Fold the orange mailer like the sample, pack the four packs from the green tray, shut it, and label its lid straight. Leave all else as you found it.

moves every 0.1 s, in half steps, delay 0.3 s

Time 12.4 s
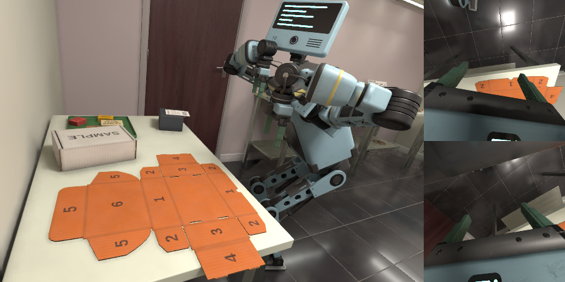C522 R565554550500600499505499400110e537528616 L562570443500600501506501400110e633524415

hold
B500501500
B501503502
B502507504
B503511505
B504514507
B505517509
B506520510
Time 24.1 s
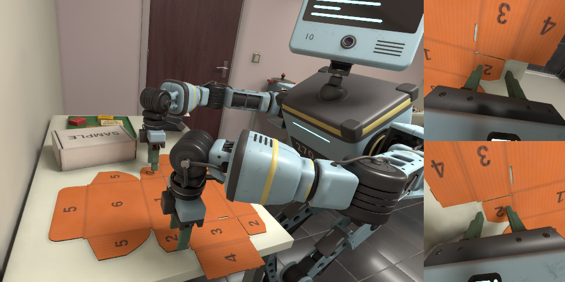C522 R466603428502600493538493408050e509551495 L496604356497600507538508408050e574548341

R503504494 L497504508
R505502489 L496502513
R505496489 L495496511
R503490492 L497488504
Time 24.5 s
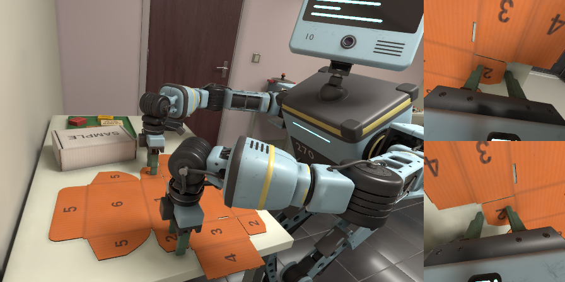C522 R466606428502600494538493408050e509553495 L496607356497600507538507408050e574550341

R505480491496498499500 L497480506
R507472489494498497500 L497474510504500501500
R508466485489500495500 L494468515511500505500
R509462479483500494500 L492462519519500508500
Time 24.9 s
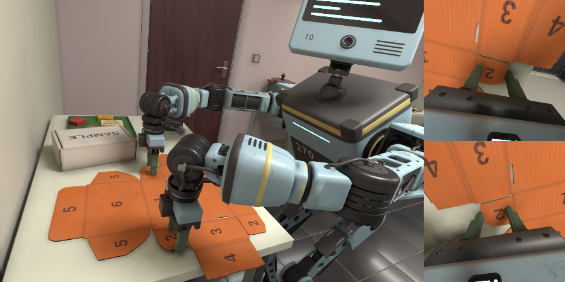C522 R466605427502600494538494408051e510553494 L495605357497600506538507408051e573550342

R512460472476498489500 L489460526526500511500e509490489
R514460466470498488500 L486460532530500512500
R519466459468500488500 L483464541530502512500
R522474453470498488500 L480474547530502512500
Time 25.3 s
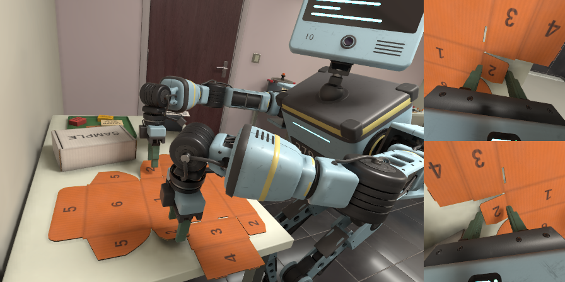C522 R467597425505599486537485409052e509551495 L495598359494599515538516409052e574548341

R525486444470498486500 L475486556532500512500
R526500438470498484494 L474502560532500512494
R524524440470500484500 L473524558530500512500
R521544447474500487488e503542504 L476544551528500511490
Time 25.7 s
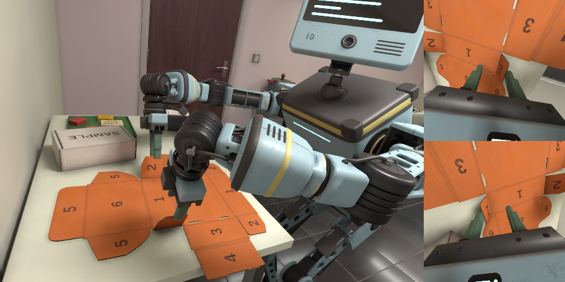C522 R470588418513593465536463414050e509550497 L492589367485593534536537414050e575547339

R515560464483500490500 L482562535519500508500
R512548468487500494500 L486550528513500506500
R512544480494500497500 L493546521506500503500
R506542487 L496542515e495518507
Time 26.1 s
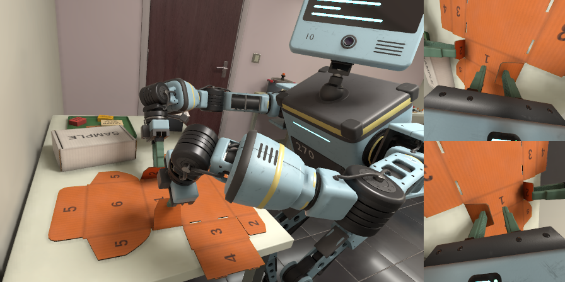C522 R475593406521583448532444424036e509556496 L487593378479583552532556424036e575554340

R501528494 L497526506e498506502
R500506498502500502500 L500506502498500498500
R498468502511500505500 L502468498491500495500
R497430508519500508510 L505430489483500490515
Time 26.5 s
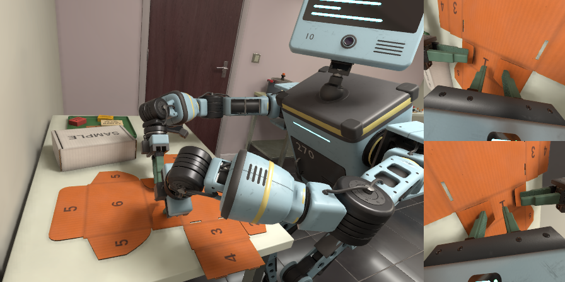C522 R477601402523580444531440426035e510563495 L485601382477580555531560426035e574560341

R498424518518500512500 L515424476481502492500
R501450526516502514517 L528448470485502494500
R509468535516504516500 L554468479485502494500e535466461
R519474540519504520515 L576478496481504492500
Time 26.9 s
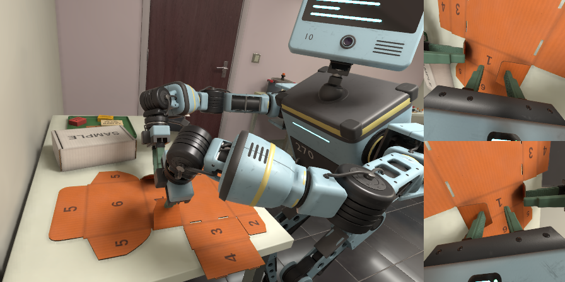C522 R476591403519586452534449421045e510557493 L486592380480585548533552421050e573554342

R534490544521504523500 L589494521481504492500
R544508543521502523515 L590506541483504494500
R543528537521502521500 L589514545483502494500e531486474
R536540528521504521516 L589516547483502492500e528478480
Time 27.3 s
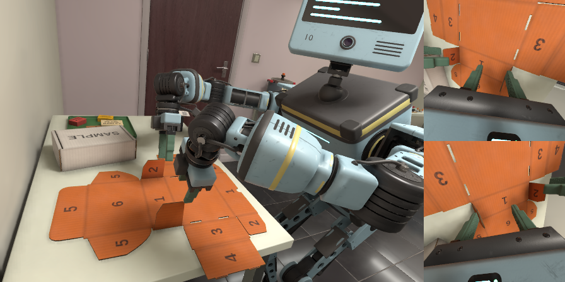C522 R479584411505593464537465414074e509549499 L499585377485592537533539414050e579546336

R524556517521504521500 L591516547483504492500
R515564510519504520509 L589516547483504492500
R511556505516502516500 L587518545483504492500
R506542501512502513500 L587524545483504492500
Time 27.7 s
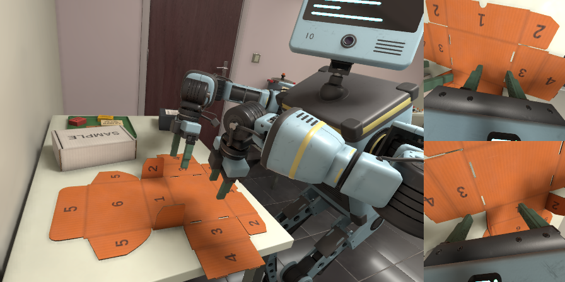C522 R488591419487597479539486409103e508545506 L519588387490597524533526409050e586543329

R502536500 L580538544483504492500e487492512
R500534500502500502500 L570552539485502494500e482498514
R500538502 L550552530489502495500
R500538500 L533542520491502495500
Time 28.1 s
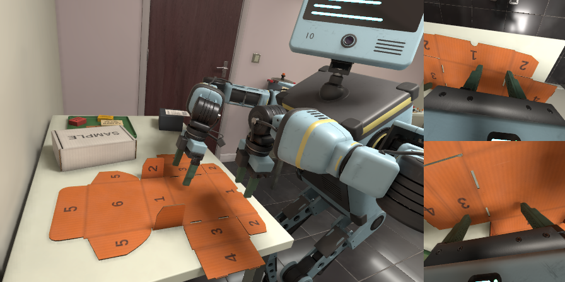C522 R490603419476597490538500408110e509548503 L539593397496599511532512406050e587541329

R500542500 L515524508
hold
hold
hold
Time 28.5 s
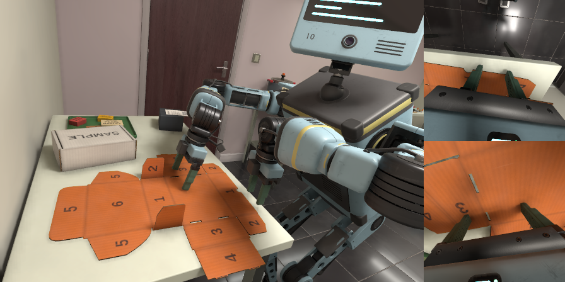C522 R490606420474596489538500408110e508550502 L549602403499600503531503405050e583541332

hold
L496502499
hold
L492504497
hold
R500542500
hold
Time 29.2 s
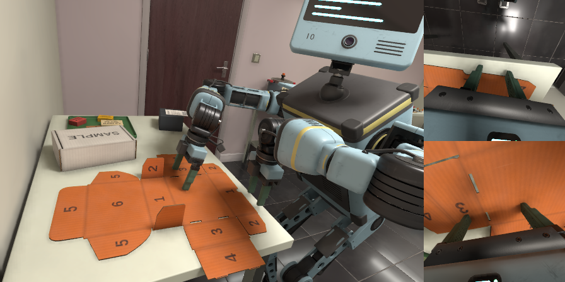C522 R490606420474596489538500408110e508550502 L550603403499600502531503405050e583542332

hold
R500544500 L499514496
L503526494500502500500
L499524494
L493516495
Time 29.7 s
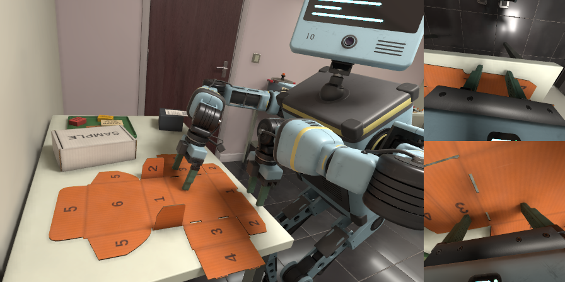C522 R490606420474596489538500408110e508550502 L549604403499600502531503405050e583542332

L485510492
R500546500 L476510489
L476510489
L481508492498500502500
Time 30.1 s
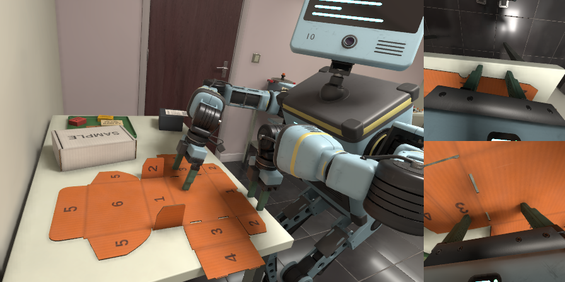C522 R490606420474596489538500408110e508550502 L550607402499600502530502405050e583544332

L481502494486500498500
L481494494475498495500
L481494496475488497500e467468539
L480496499481478507500
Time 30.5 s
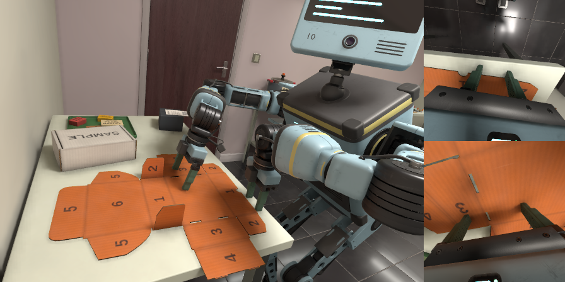C522 R490606420474596489538500408110e508550502 L549607401501600502531502405050e583544332

L486490498488480520500
L486482498494486533500
L479474495501492540500
L473470491505498540500
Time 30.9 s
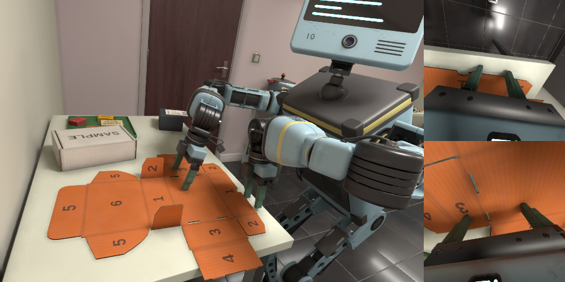C522 R490606419474596490537500407110e508550502 L548606401504599485539484409049e576539340

L462466487508504533500
L451466482511506523500
L443470477510506515500
L438480474507504509500
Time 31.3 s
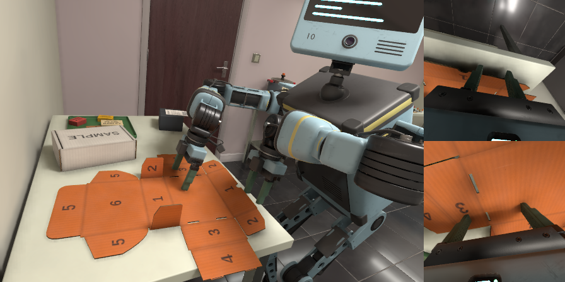C522 R490606419473596490537500407110e508550502 L546601401481597484546495411049e580535337

L436490472504500501500e507500493
L436500472502498498500e496502503
Re500512500 L438510474501498496500e491506507
L442520475503498494500
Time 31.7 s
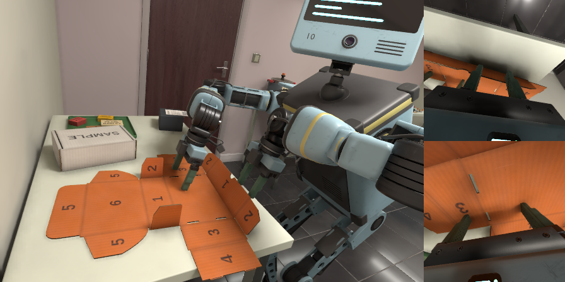C522 R490606419473596490537500407110e508550502 L537594397470595493540506409050e586535331

L451528478503498492500
L459536483503500492500
L470538488501500494500
L479538491501500496500
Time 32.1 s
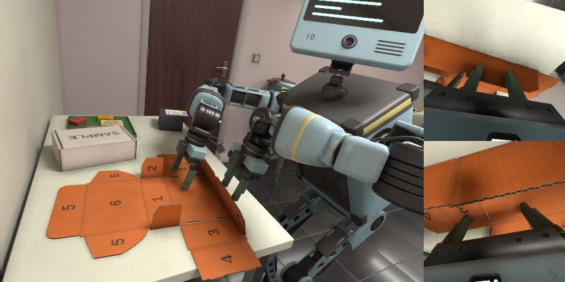C522 R490606419473596490537500407110e508549502 L525596392473596495541507409050e584537332

L481540490
L483542490502500498500
L485540492
hold
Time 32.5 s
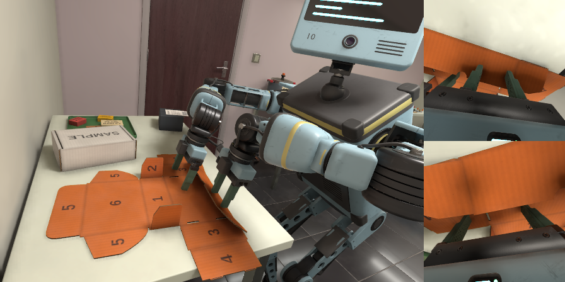C522 R490606419473596489537500407110e508549502 L520600391477597497542506409050e582540334

hold
hold
hold
L489524493504502497493
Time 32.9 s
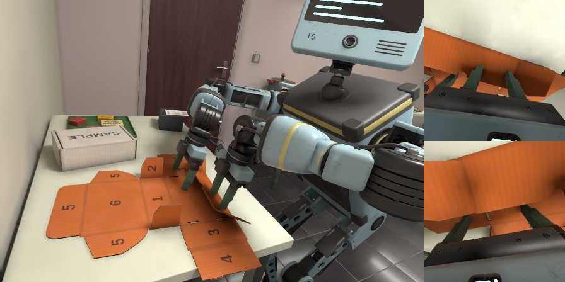C522 R490606419473596489537500407110e508549502 L520601390478597496542506409050e581541334

L490490485503502496500
L491450477503504494500e513472494
L482422470503504496500
L475422463501502494500
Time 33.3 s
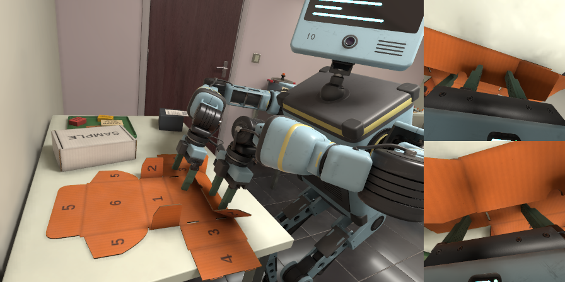C522 R490606419473596489537500407110e508549502 L519602390478597495542505409050e581541334

L453448452501502492500
L436478442501502492500
L427494435501502492500e473502526
L425496435499502494500e470500532
